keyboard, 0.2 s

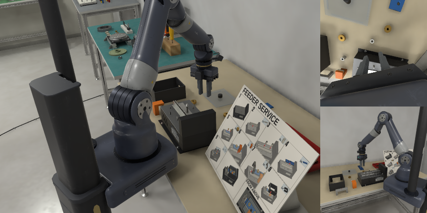R 130 655 1290, 0 100 0, 76 0 -66, 31. Base. Camera 1629, -5 48 88, 100 10 0

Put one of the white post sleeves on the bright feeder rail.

> d13 f37 w13 e16
